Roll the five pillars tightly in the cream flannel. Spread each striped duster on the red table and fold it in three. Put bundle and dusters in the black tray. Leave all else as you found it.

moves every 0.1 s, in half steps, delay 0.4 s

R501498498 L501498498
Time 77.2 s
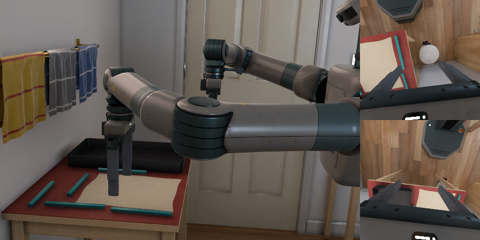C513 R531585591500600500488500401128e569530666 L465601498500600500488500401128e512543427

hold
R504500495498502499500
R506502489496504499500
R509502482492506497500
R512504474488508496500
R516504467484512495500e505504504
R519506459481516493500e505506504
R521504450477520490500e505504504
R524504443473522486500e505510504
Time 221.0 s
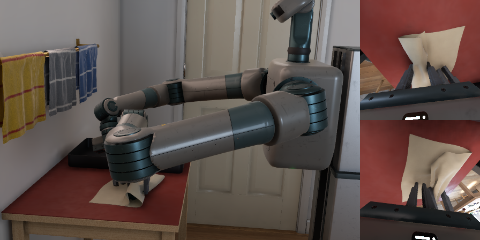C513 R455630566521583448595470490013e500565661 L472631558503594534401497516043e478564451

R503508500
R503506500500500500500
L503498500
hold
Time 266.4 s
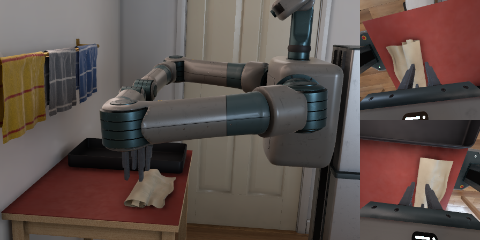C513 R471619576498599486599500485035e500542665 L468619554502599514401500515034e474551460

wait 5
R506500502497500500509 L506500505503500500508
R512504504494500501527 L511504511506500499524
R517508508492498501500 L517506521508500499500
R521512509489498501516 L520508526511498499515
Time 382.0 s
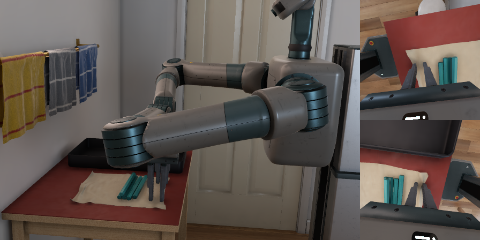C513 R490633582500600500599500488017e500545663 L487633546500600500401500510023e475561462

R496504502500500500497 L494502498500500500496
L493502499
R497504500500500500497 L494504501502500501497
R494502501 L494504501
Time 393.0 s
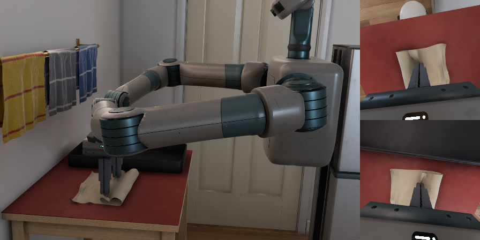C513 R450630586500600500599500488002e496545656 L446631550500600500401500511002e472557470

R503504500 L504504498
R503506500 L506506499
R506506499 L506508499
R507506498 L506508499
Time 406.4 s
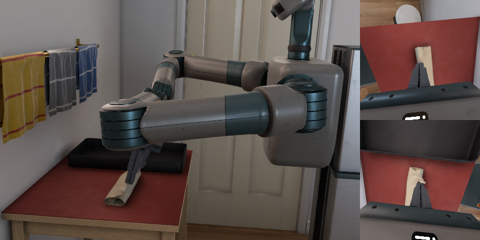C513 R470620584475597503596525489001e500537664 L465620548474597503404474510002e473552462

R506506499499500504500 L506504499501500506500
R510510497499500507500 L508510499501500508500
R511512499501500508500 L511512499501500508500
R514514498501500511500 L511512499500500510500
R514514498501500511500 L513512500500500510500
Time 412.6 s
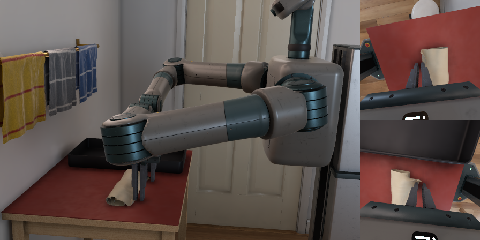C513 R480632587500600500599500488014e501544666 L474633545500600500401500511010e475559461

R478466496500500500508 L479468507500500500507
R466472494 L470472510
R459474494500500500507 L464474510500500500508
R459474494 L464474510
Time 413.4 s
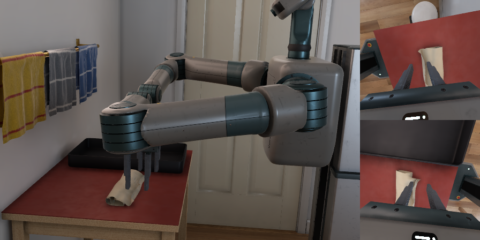C513 R475623587500600500599500488046e501539666 L470623546500600500401500511048e474552462

R457502487502500501504 L462502513500500500504
R463504489 L467504513
R473504492 L474504510
R485502496
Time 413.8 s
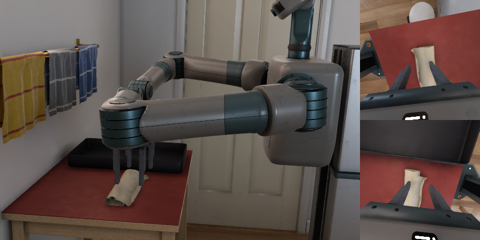C513 R469621586501600500599499488064e500538664 L464621548501600500401501511065e473551464

R494500498 L493500502500500503500
hold
hold
hold
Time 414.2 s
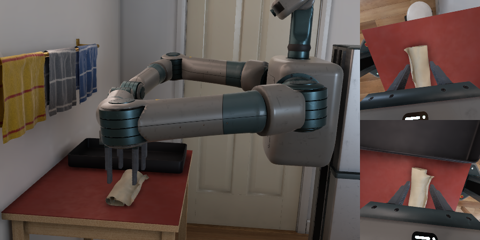C513 R463622584500600501599500488068e498539660 L459622551501600500401501511069e472552467

R498500499e498496496 L500502500
R496504499 L497504500
R492508501 L493510499
R489512501497500500497 L490512500500500500497
R487514500 L489514501
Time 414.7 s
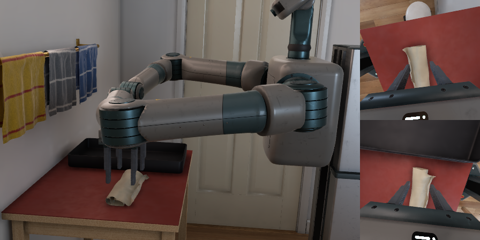C513 R462622584500600501599500488068e498539659 L458622551500600500401500511069e472552467

R487516500 L489516501
R490516500 L492516501
R496518499 L497518500
R503518500 L503518500
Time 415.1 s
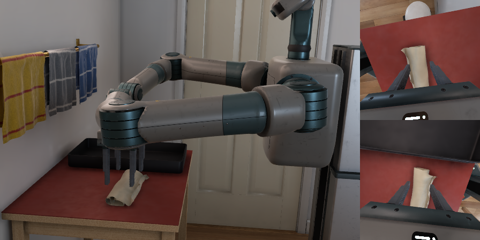C513 R461624584500600500599500489065e497540659 L457624551500600500401500511066e472553468

R508518499 L508518499
R513518500 L513516500
R514518498 L514516498
R511518499 L511518499
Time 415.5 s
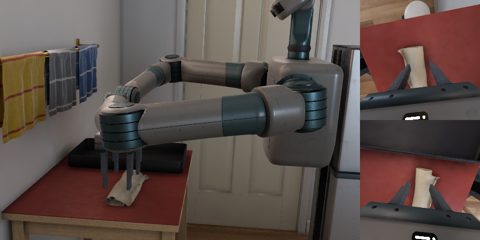C513 R459626584500600500599500488065e497541659 L455626551500600500401500511066e472554468

R508518499 L508518499
R506516499 L506516499
R503512500 L503512500e500504503
R503508500
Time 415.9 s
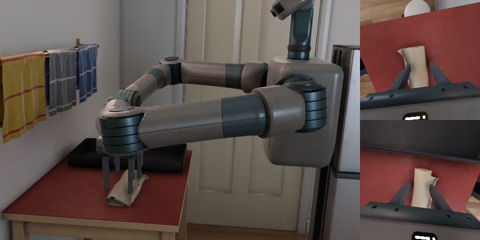C513 R461630584500600500599500488065e497544659 L457630551500600500401500512066e473557468

hold
hold
hold
hold
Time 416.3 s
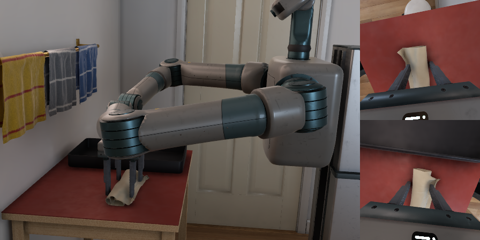C513 R461632584500600500599500488065e497545659 L457633551500600500401500511066e473558468

hold
hold
R503498500500500500496 L503500500502500501496
L506500499
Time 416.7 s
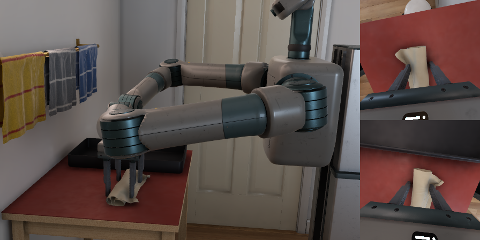C513 R461633584500600500599500488065e497545659 L457633551500600500401500511066e473558468

R506498499500500500495 L507500498502500501495
L507500498
R508500499502500501495 L507500498500500500495
L508500499
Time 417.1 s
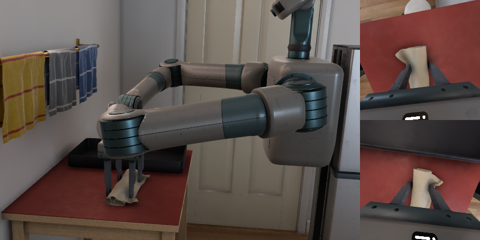C513 R461633584500600499599500488061e497545659 L457633551500600500401500511061e473558468

R508498499500500500494 L508500499500500500494
hold
hold
hold
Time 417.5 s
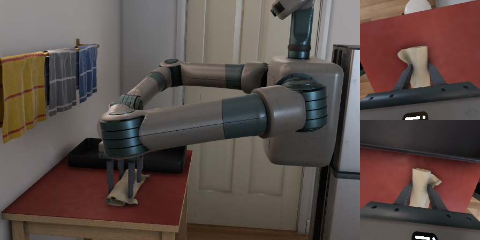C513 R462633584500600500599500488051e497545659 L458633551500600500401500511052e473558467

R503500500502500501494 L503500500499500502494
hold
R500500500500500500494 L500500500500500500494
hold
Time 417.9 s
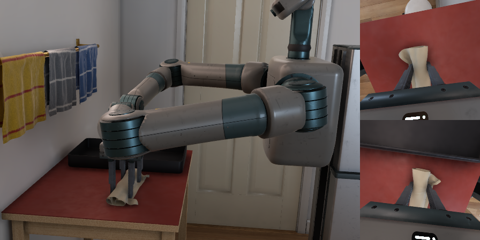C513 R463633584500600500599499488045e497545659 L459633551500600500401500511046e473558467

R500498500499500502494 L500500500500500500494
hold
R503500500
R503500500500500500500
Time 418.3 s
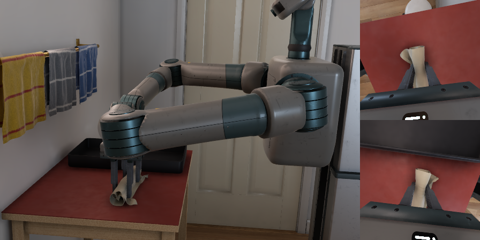C513 R463633584500600500599500488034e497545659 L459633551500600500401500511034e473558467

R503500500500500500494 L503500500500500500494
hold
hold
hold
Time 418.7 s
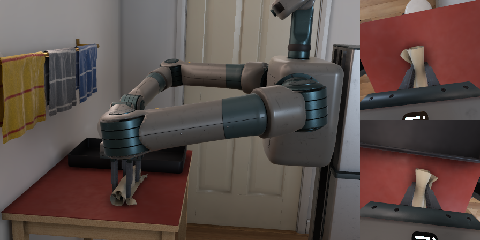C513 R463633584499600499599500488031e497545659 L459633551500600500401500511031e473558467

hold
hold
hold
hold
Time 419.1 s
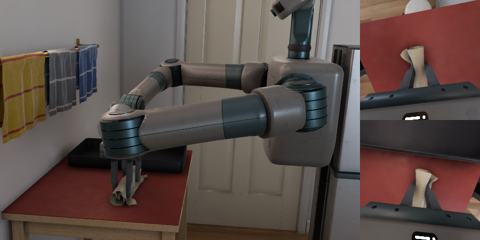C513 R463633584499600500599501488031e497545659 L459633551500600500401500511031e473558467

hold
hold
R503494500 L503494500
R503488500 L503488500
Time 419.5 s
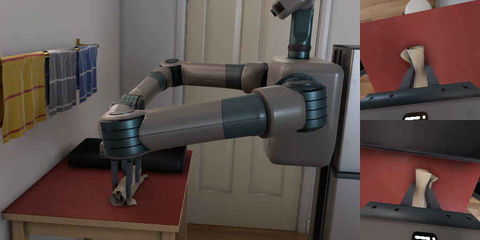C513 R463633584499600500599501488031e497545659 L459633551500600500401500511031e473558467

R501478498 L501476498
R501468498 L501468498500500500504
R501462498500500500504 L501462498
R497460500 L498460499
R494460501 L494460501
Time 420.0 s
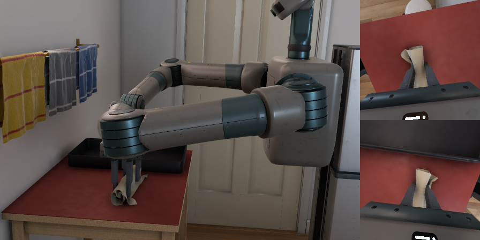C513 R463632584500600499599500488030e497545659 L459632551500600500401500511030e473558467

R492462501e500472497 L493462499
R492462501 L493462499
R494460501 L496460499
R496458499 L496460499e498470499
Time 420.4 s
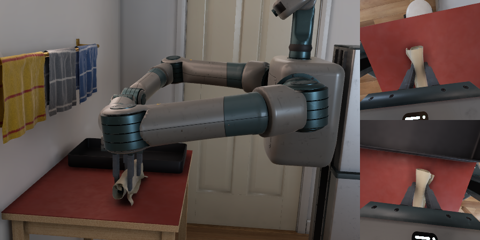C513 R464626584500600499599500488030e498542660 L460626551501600500401501512030e473555467

R494460501 L496462499e499474502
R494466501 L496466499e499478502
R494476501 L496474499e499486502
R496484499
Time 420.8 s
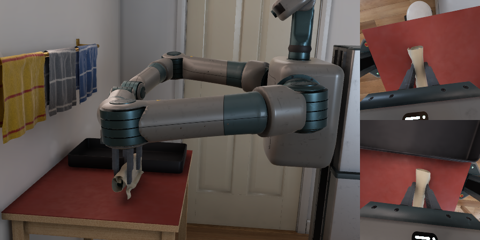C513 R464621584500600499599499488030e498538660 L460621551501600500401501512030e472552467

hold
hold
hold
R503498500
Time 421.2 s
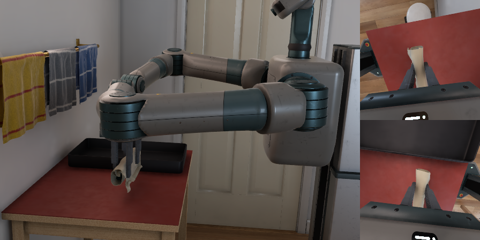C513 R463616584500600499599500488030e498534660 L459616551500600500401500512030e472548467

hold
hold
hold
L503496500
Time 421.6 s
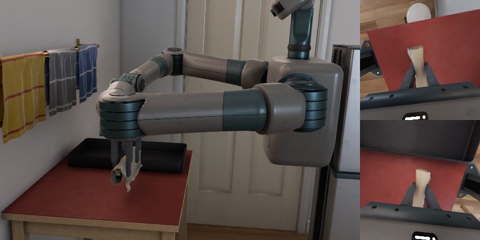C513 R463615584500600499599500488030e498534660 L459615551500600500401500512030e472547467

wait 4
R500494503500498500500 L504494501500498500500
R499490504500494500500 L505490504500496500500
R497484510500490500500 L508482509500490500500
R495480516502486501500 L512478514500486500500
R493474519502482501500 L515474519500480500500
R492472524500476500500 L518472522500476500500
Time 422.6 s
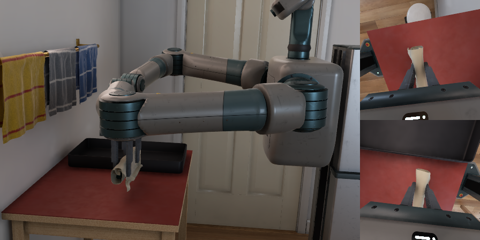C513 R463615584500600499599500489030e499534661 L459615551500600500401500511030e472547467

R489472527500474500500 L520472526500474500500
R488476529500472500500 L521474529502472501500
R487480530502470501500 L520478533502470501500
R484484531500468500500 L522482537500468500500
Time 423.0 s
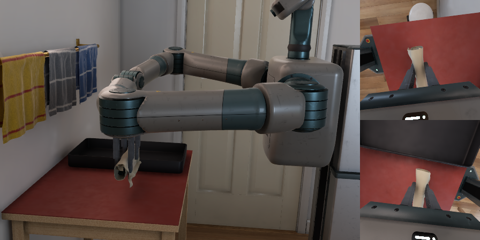C513 R461612587500600500600500497030e500532663 L461612553500600500400500503030e471545470

R484486531500466500504 L522486540500466500494
R486486532500466500500 L525488542500466500500
R489490527502470501494 L523492536500472500494
L516494522500482500500
